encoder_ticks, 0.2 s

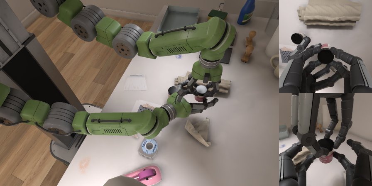R joints -16 9 45 44 80 -55 37, 679 150 108, 50 84 -22, 86 -51 1, 107, tips 18 -61 147, 18 62 147, -18 26 148, -18 -26 149. L joints -4 60 5 52 71 -161 -96, 682 153 128, -1 0 -100, 99 14 -1, 21, tips 19 18 145, 18 -18 145, -18 -16 145, -18 17 145. Torso joints 571. Camera 703 -299 736, -32 49 -81, 91 39 -12
1864,2151,2555,2550,2955,1420,2471,107,18,-61,147,18,62,147,-18,26,148,-18,-26,149,1999,2736,2102,2635,2861,217,953,21,19,18,145,18,-18,145,-18,-16,145,-18,17,145,571

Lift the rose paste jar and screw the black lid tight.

1867,2158,2530,2544,2975,1423,2440,84,18,-45,146,18,52,146,-18,20,146,-18,-17,147,2001,2733,2105,2640,2865,216,949,6,17,-8,131,23,22,120,-13,19,125,-13,-20,124,571
